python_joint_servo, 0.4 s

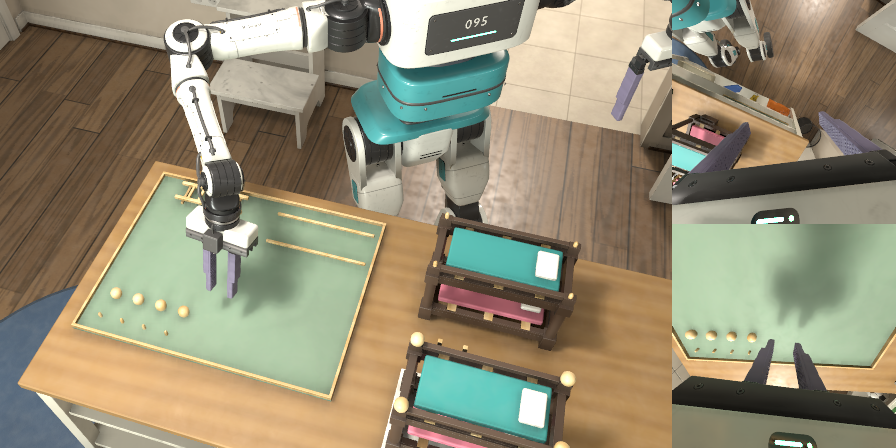R joints 88 98 -100 100 76 -66 47, 378 -605 99, 22 -19 -96, 65 76 1, 36. L joints -21 132 38 111 129 -85 41, 380 280 333, 0 0 -100, 0 100 0, 128. Torso joints 368. Base. Camera 1118 -606 1235, -57 19 -80, 31 95 0
right.servo_j([1.530, 1.710, -1.745, 1.754, 1.321, -1.146, 0.825])
right.gripper.move(0.036)
left.servo_j([-0.373, 2.298, 0.663, 1.940, 2.254, -1.479, 0.713])
left.gripper.move(0.128)
torso.move(0.368)
base.move(0.000, 0.000, 0.000)

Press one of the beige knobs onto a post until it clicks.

right.servo_j([1.478, 1.687, -1.808, 1.541, 1.305, -1.016, 0.918])
left.servo_j([-0.375, 2.297, 0.664, 1.941, 2.252, -1.479, 0.714])
